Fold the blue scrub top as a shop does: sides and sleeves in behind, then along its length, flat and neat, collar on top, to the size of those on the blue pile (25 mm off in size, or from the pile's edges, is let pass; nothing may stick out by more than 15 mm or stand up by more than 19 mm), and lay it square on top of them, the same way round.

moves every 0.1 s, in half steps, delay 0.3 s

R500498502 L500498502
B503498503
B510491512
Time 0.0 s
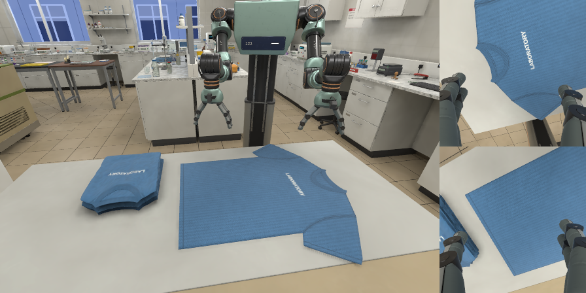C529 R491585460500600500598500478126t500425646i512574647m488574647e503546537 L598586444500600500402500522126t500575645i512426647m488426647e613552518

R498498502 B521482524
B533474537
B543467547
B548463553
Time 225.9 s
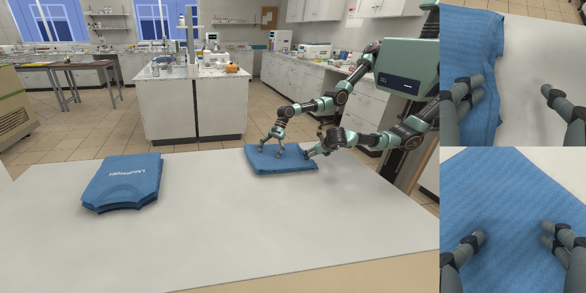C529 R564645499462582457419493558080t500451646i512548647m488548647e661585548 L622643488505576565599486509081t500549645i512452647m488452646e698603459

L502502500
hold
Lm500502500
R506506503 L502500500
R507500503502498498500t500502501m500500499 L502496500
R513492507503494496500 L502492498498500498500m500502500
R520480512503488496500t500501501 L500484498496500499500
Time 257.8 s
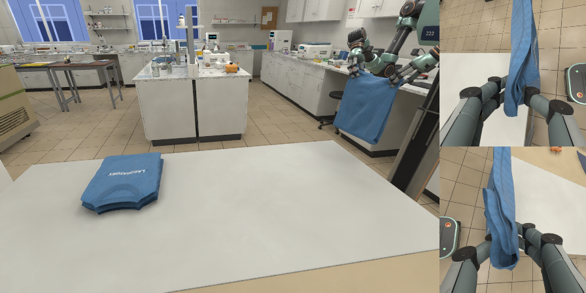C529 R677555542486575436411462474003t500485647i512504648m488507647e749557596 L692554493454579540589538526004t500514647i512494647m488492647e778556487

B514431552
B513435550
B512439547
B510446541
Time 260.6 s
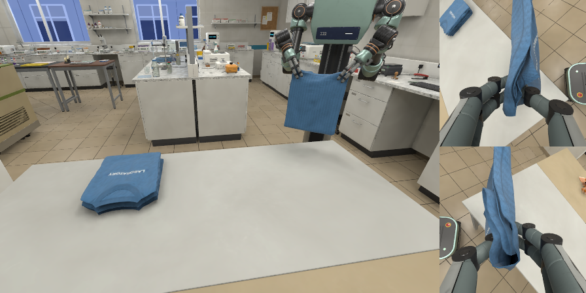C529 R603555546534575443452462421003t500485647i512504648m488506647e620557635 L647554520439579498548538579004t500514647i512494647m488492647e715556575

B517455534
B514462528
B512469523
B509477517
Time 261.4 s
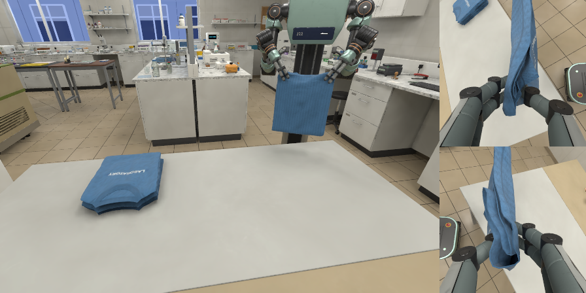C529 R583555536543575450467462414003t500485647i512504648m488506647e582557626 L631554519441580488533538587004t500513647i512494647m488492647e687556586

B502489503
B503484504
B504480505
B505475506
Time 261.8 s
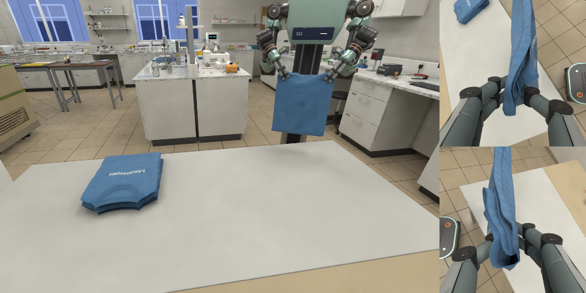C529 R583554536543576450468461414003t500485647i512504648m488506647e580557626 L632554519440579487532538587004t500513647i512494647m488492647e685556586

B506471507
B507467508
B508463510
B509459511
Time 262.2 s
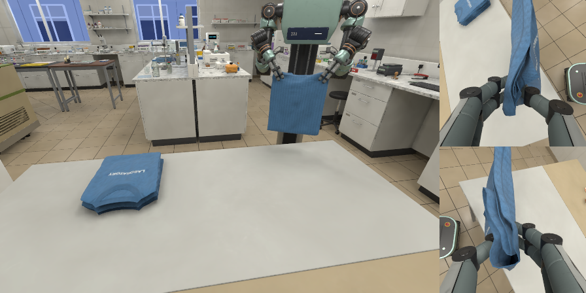C529 R575555536544576451469461413003t500485647i512504648m488506647e573557626 L624555520441579487531538587004t500513647i512494647m488492647e678556588

B509455511
B510452512
B511449513
B512444514
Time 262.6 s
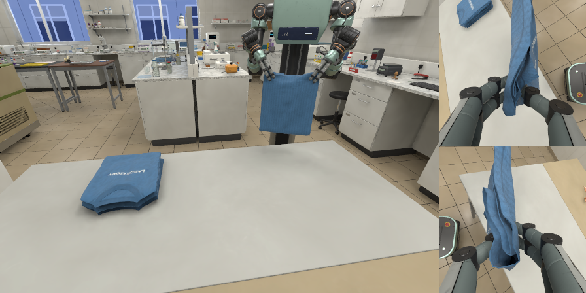C529 R563554537545576452472461412002t500485647i512504648m488506647e558557626 L612554521441579485528538588004t500513647i512494647m488492647e665556591

B512442514
B513439515
B514437516
B515434517
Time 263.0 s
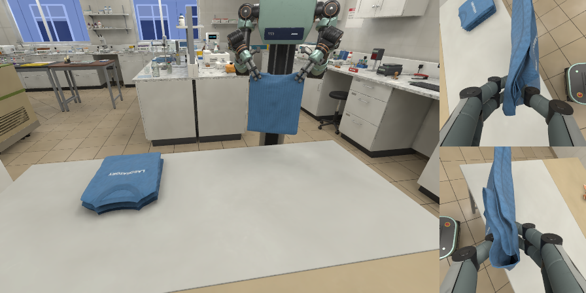C529 R545555536547576454475461411002t500485647i512504648m488506647e538557626 L594555523442579483525538589004t500513647i512494647m488492647e646556594

B515432518
B515429518
B516426518
B516425519
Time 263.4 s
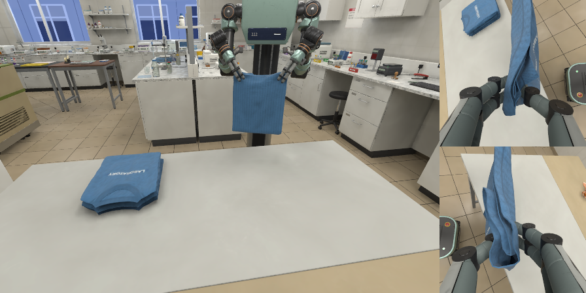C529 R523555535549575456479461410002t500485647i512504648m488506647e512557624 L573554524443579480521538590004t500513647i512494647m488492647e621556597

R494498503 B517425519
B517423519
B517423519
B517422520
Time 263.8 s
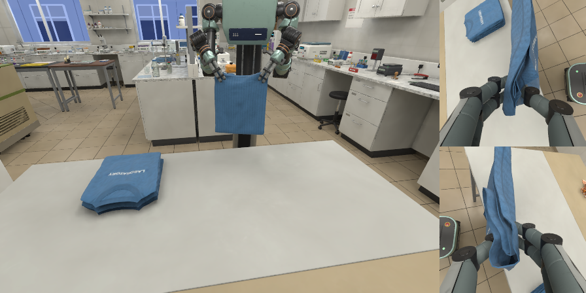C529 R498555533551575459484461409002t500485647i512504648m488506647e484557621 L549554524444579477516538591004t500513647i512494647m488492647e594556600

B517422520
B518421520
B517421520
B517421520
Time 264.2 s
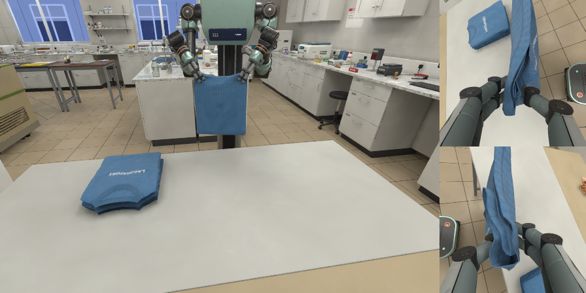C529 R472555528553575462489461408002t500485647i512504648m488506647e453557616 L524555523445579474511538592004t500513647i512494647m488492647e564556601

B517423519
B517425519
B517425519
B516428518
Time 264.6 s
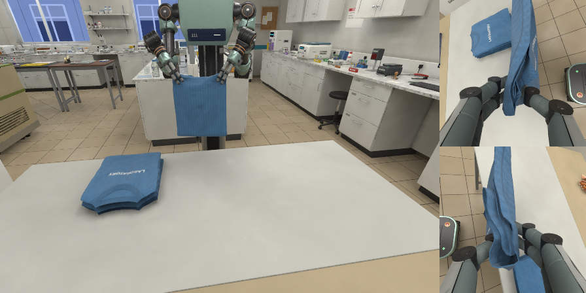C529 R446555522555575465494461408002t500485647i512504648m488506647e422557609 L497554520447580471506538592004t500513647i512494647m488492647e534556600

B515429517
B514431517
B514433517
B514436517
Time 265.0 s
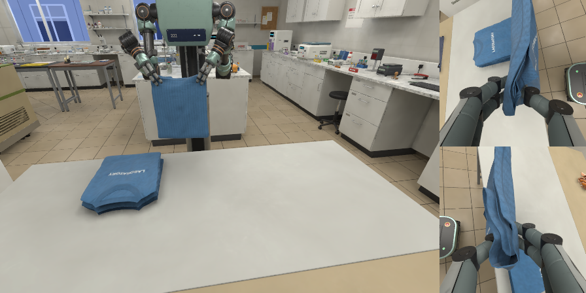C529 R421555515557575468499461408002t500485647i512504648m488506647e392557600 L473555515449580468501538593004t500513647i512493647m488492647e505556598

B514439516
B513441515
B512443514
B511446513
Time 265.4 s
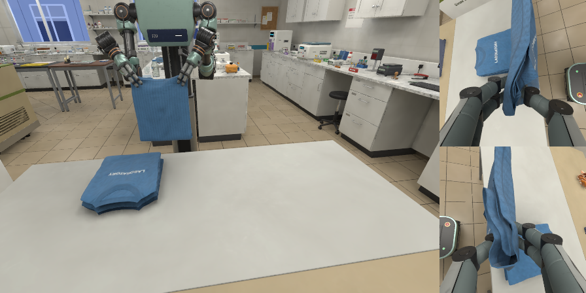C529 R400555509559575471503461408002t500485647i512504648m488506647e367557591 L452554511450580465496538592004t500513647i512493647m488492647e479556595

B511450513
B510455511
B509458510
B508462510
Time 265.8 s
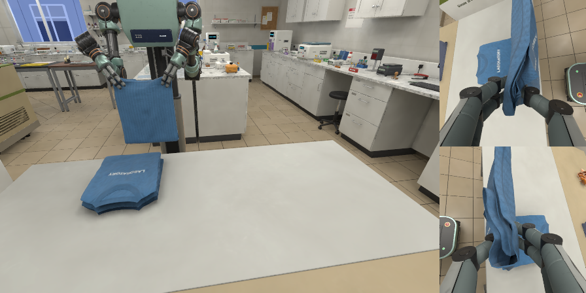C529 R383555501560575473507461408002t500485647i512504648m488506647e345557583 L434554506451579464493538592004t500513647i512493647m488492647e457556591

B507466509
B506470508
B505474506
B504479505
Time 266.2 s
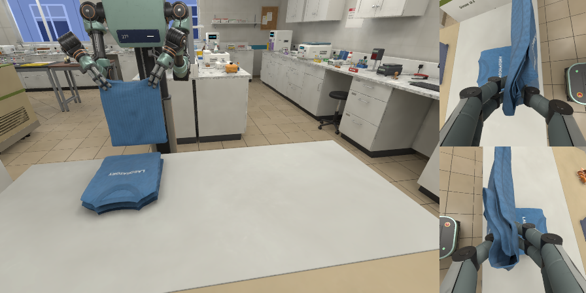C529 R370555496561575475510461408002t500485647i512504648m488506647e330557576 L421555502453580462490538592004t500513647i512493647m488492647e441556587

B504483504
B503488503
B502493502
hold
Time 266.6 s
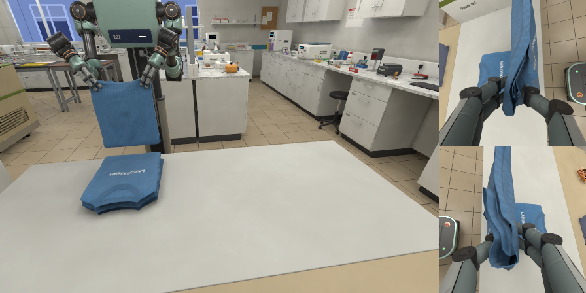C529 R362555493561575476511461408002t500485647i512504648m488506647e320557572 L413554500453580461489538592004t500513647i512493647m488492647e431556585

hold
hold
hold
hold
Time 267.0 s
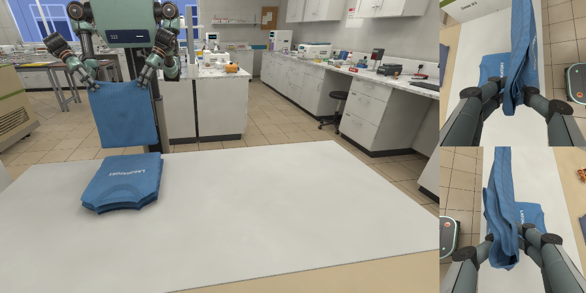C529 R360555491561575476512461408002t500485647i512504648m488506647e317557570 L411555499454580461488538592004t500513647i512493647m488492647e428556584

hold
hold
hold
hold
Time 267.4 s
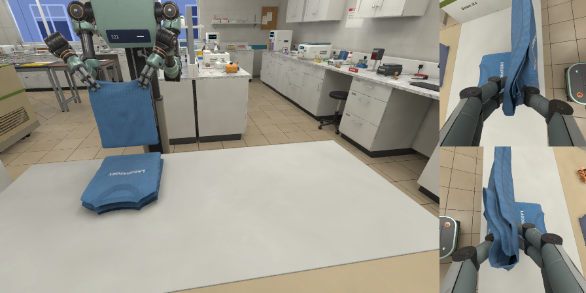C529 R361555492561575476512461409002t500485647i512504648m488506647e317557570 L412554499453579461488538592004t500513647i512493647m488492647e428556584

hold
hold
hold
hold
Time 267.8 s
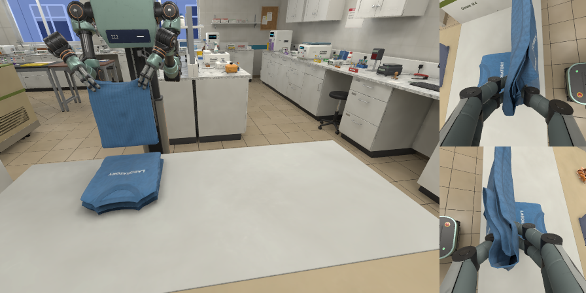C529 R361555492561575476512461409002t500485647i512504648m488506647e317557570 L412555499453579461488538592004t500513647i512493647m488492647e428556584

hold
R502502502 L502500502
R502506502 L502504502
R504510503502498498500 L504508503
R504510501 L504512501
R505514497 L506514499
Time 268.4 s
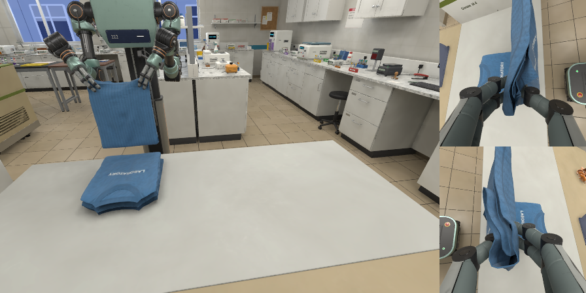C529 R361555492561575476512461409002t500485647i512504648m488506647e317557570 L412555499453579461488538592004t500513647i512493647m488492647e428556584

R507518495 L509518496502500500500
R509520494502500500500 L511520494
R512522490 L512522490502498500500
R511520484504500501500 L509522483504498501500
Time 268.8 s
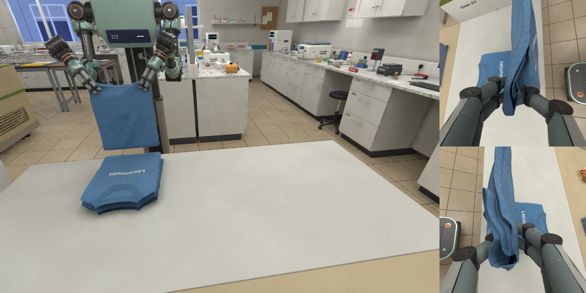C529 R362558491562575477512462408002t500485647i512504648m488506647e317557571 L413558498453580461488538592004t500513647i512493647m488492647e429557585

R508520479506500501500 L508520477506500501500
R503520472508500502500 L505518473508500502500
R502520470508500502500 L504518470508500502500
R502516470508500502500 L502516470508500502500
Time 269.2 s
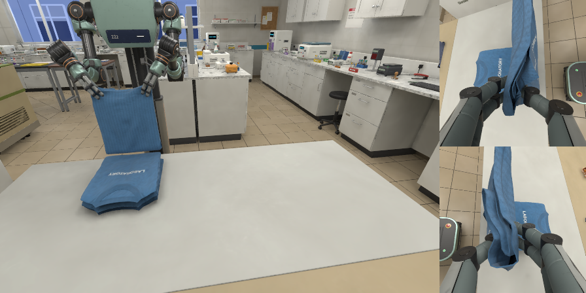C529 R364563488562576479512465407002t500485647i512504647m488506647e320557570 L415563495453580463487535593004t500513647i512493647m488492647e432557585

R504512470508500502500 L504514470508500502500
R504510470508500502500 L504512470508500502500
R504510468506500501500 L506510471506500501500
R504514468506500501500t500523489 L504512468506500499500
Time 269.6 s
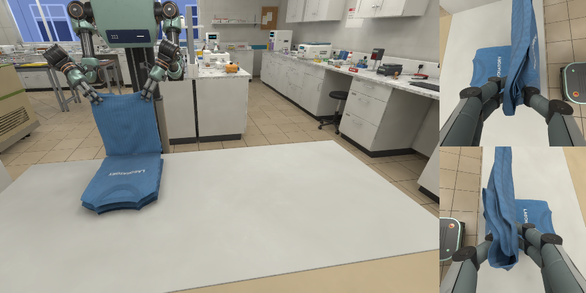C529 R365567482561578484513470405002t500485647i512504647m488506647e320555564 L416567489452582468487529595004t500513647i512494647m488492647e434554579

R504516470508500502500 L504514470506500499500
R503516472508500502500 L504516470508500502500
R503516472506500501500 L505516473506498501500
R503516472506500501500 L505518473506498501500
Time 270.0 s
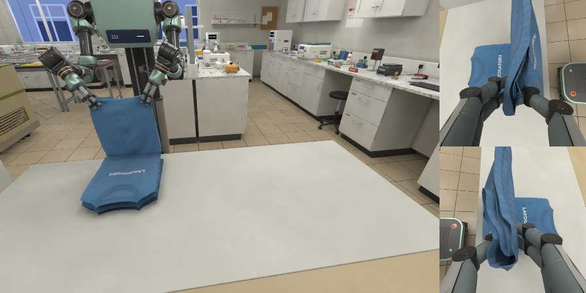C529 R366570475560579488513475404002t500485647i512504647m488506647e320552557 L417570482452583473487524596004t500513647i512494647m488492647e435551573

R503518474506500501500 L503518474506500501500
R503518474504500501500 L503518474
R503520474504500501500 L503518474504500499500
R503520474 L503520474
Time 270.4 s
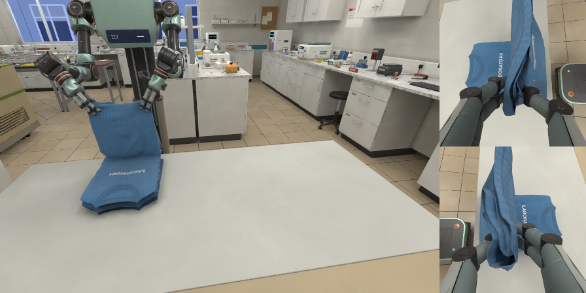C529 R367574469560580492513481403002t500485647i512504647m488506647e321548551 L418574476451584477487519597004t500513647i512494647m488492647e436548566

R503520476504500501500 L503520474504500501500
R503520476 L505522474
R505522474502500500500 L505522476502498500500
R505522476 L505522476
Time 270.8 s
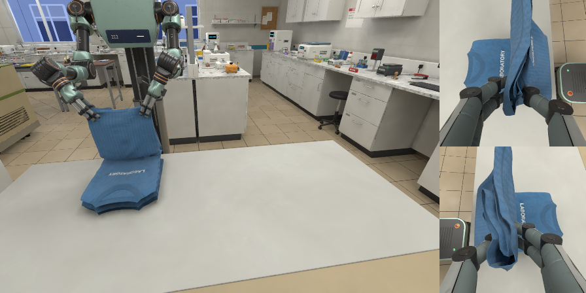C529 R368579463559580495513483402002t500485647i512504647m488505647e321544545 L418579470451585479487517598004t500513647i512494647m488492647e436544561

R503520476 L503520476
R502518478 L502520478500500500500
R502518480 L502518480
R501516484 L501514484
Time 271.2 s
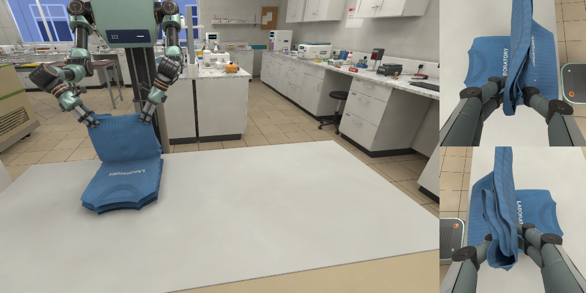C529 R369584457559580496514485402002t500485647i512504647m488505647e322540539 L419584464450585480486515598004t500513647i512494647m488492647e437540556

R500512488 L502512488
R500510490 L502510490
R502506492 L502508492
R501504494 L501504494
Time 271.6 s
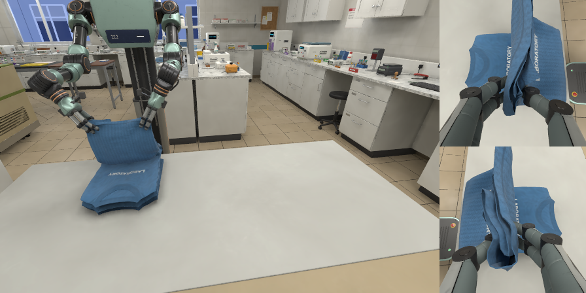C529 R369588453559580496514485402002t500485647i512504647m488505647e322536535 L420588460450585481487515598004t500513647i512494647m488492647e438536551

R500502498 L500502498
hold
hold
hold
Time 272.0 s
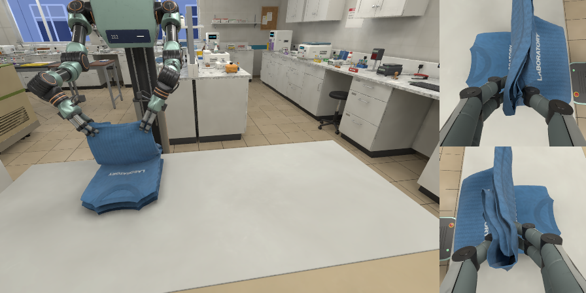C529 R369590450559580496514485402002t500485647i512504647m488505647e322532532 L420590458450585481487515598004t500513647i512494647m488492647e438533549

hold
hold
hold
hold
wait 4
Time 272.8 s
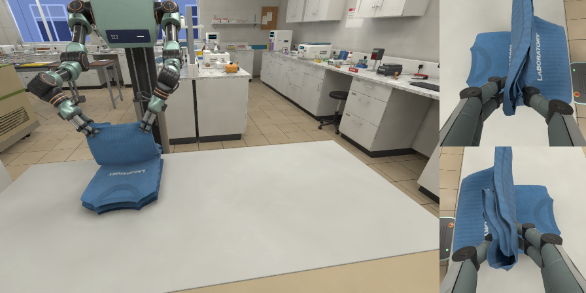C529 R369590450559581496513485402002t500485647i512504647m488505647e322532532 L420590458450585480487515598004t500513647i512494647m488492647e438533548

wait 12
L499498506 B501500500
R498496508 L498498508 B502500500
R498496510 L498498510 B503500500
R498498510502500500500 L498498510 B503500500
R498498510 L498498512 B504500500
R497496514 L497498514 B505500500
R497496516 L497496516 B506500500
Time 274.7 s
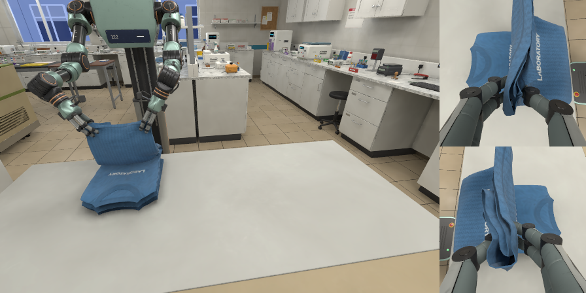C529 R369590451559581496513485402002t500485647i512504647m488505647e322533532 L420590458450585480487515598004t500513647i512494647m488492647e438534548

R497498516 L497496516 B507501500
R497498518 L497498518 B508501500
R496498520 L499498518 B508500500
R498498522 L498498520 B509500500
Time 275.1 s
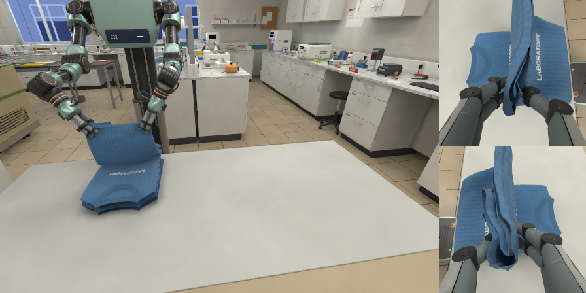C529 R369590451559581496513486402002t500485647i512504647m488505647e322535532 L420590458450585480486515598004t500513647i512494647m488492647e438536549

R496496522 L496496522 B509500500
R495496524 L495496524 B510500500
R495498526 L495498526 B511500500
R495498526 L495498526 B512501500
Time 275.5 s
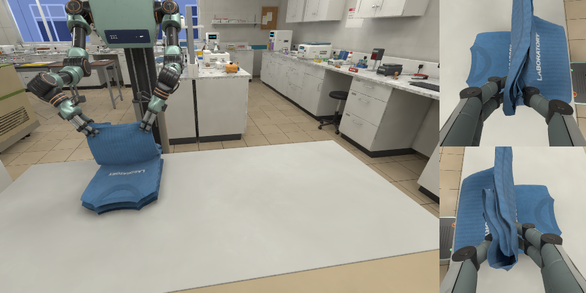C529 R369590451559581496513486402002t500485647i512504647m488505647e323539532 L420590458450585480486515598004t500513647i512494647m488492647e438539549

R495498526 L495498526 B513501500
R497498528 L497500528 B513500500
R496498532 L496498530 B514500500
R494498531 L494498531 B514500501
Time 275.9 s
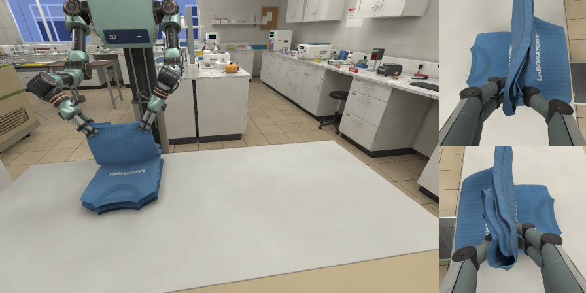C529 R369590451559581496513486402002t500485647i512504647m488505647e323542532 L420590458451585480487515598004t500513647i512494647m488492647e438543549

R492496531 L494496533 B514501501
R494498533 L494498533 B515501500
R496498532 L494498531 B515501500
R495498534 L495498534502502500500 B516500500
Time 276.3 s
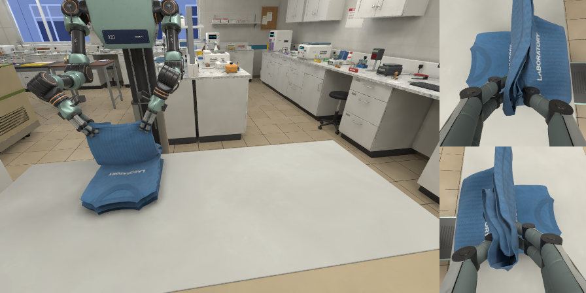C529 R369590451559581496513486402002t500485647i512504647m488505647e323546532 L420590458451585480486515598004t500513647i512494647m488492647e438547549

R493498535 L495498534 B517500500
R493498537 L493498535 B517500500
R493498535 L493498537 B517501500
R493498537 L493498537 B518501500
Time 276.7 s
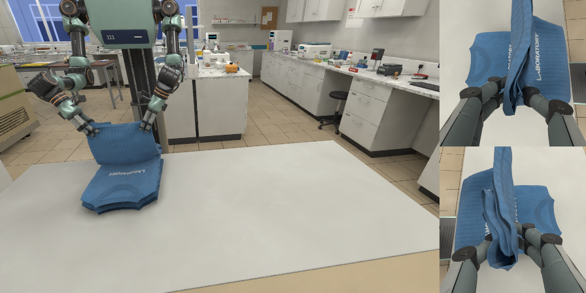C529 R370590451559581496513486402002t500485647i512504647m488505647e323550532 L420590458450585481487514598004t500513647i512494647m488492647e438550548

R494498540 L495498538 B518501500
R495498538 L495500538 B518500500
R493498537 L494498540 B518500500
R491498537 L492498539 B519500500
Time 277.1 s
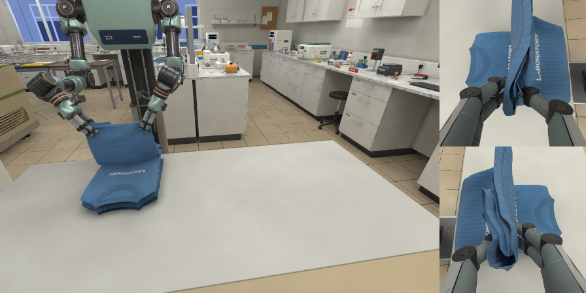C529 R369590451559581496513486402002t500485647i512504647m488505647e324553532 L420590458450585481487514598004t500513647i512494647m488492647e438553547

R492498539 L490498539 B519501501
R494498540 L493498537 B519501501
R494498540 L495498538 B518501500
R494498540 L494498540 B518500500
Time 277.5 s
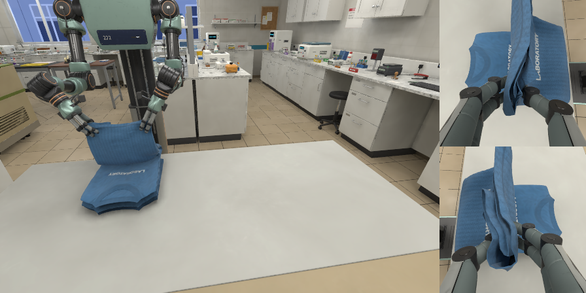C529 R369590451559581496513486402002t500485647i512504647m488505647e324556531 L420590458450585481487514598004t500513647i512494647m488492647e438556547

R492498539 L492498541 B519500500
R492498539 L492498539 B519500500
R491498537 L493498537 B518501500
R493498535 L493500535 B518501500
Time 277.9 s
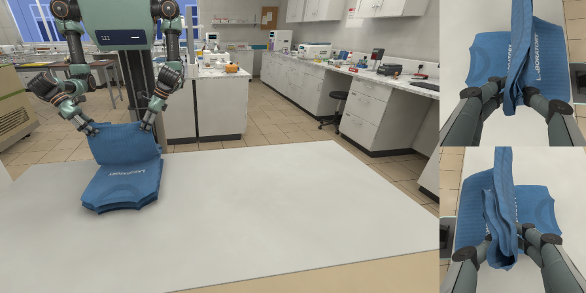C529 R370590451559581496514486402002t500485647i512504647m488505647e324558531 L420590459450585481487514598004t500513647i512494647m488492647e438558547

R494498540 L494498540 B518501500
R494498540 L494498540 B519500500
R493498537 L495498538 B518500500
R493498535 L493500535 B517500500
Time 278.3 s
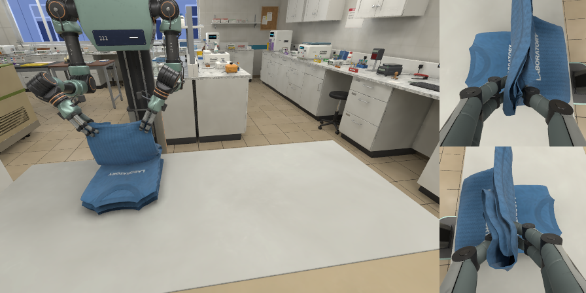C529 R369590451559581496514486402002t500485647i512504647m488505647e324559531 L420590458450585481487514598004t500513647i512494647m488492647e438559546

R493500537 L493498535 B517501500
R493498535 L493498535 B517501501
R495498536 L495498536 B517501501
R495498534 L495500534 B516500500
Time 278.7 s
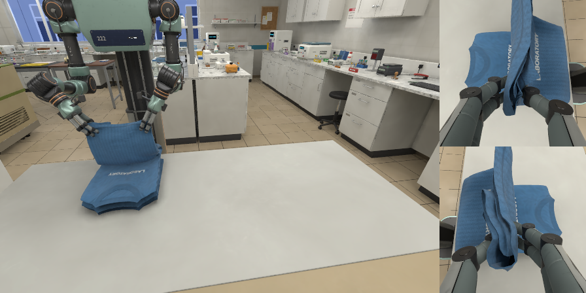C529 R369590451559581496514486402002t500485647i512504647m488505647e324560530 L420590458450585481487514598004t500513647i512494647m488492647e437560546

R493500533 L496498532 B516500500
R492498531 L494498531 B515500500
R494498531500502500500 L494498531 B515501500
R496498530 L494498531 B514501500
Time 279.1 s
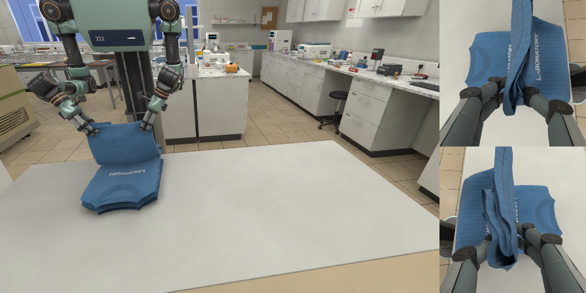C529 R369590451559581496514486402002t500485647i512504647m488505647e324560530 L420590459450585481487514598004t500513647i512494647m488492647e437560546

R497498528500500500500 L496498530 B514501500
R497498528 L497498526 B513500500
R495498527 L495498527 B513500500
R493500525 L493498525 B511500500
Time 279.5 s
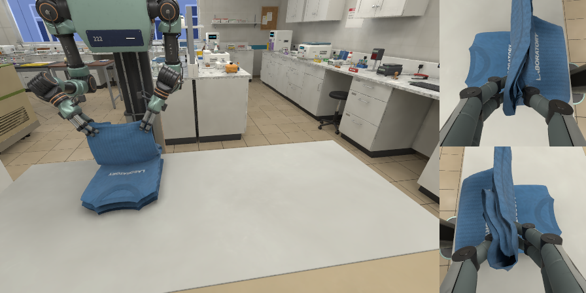C529 R369590451559581496513486402002t500485647i512504647m488505647e325559531 L420590459450585481487514598004t500513647i512494647m488492647e436559546

R493498523 L495498524 B510500500
R495498524 L497498524 B510500500
R498498522 L498498522 B510500500
R498498520 L498500518 B509501500
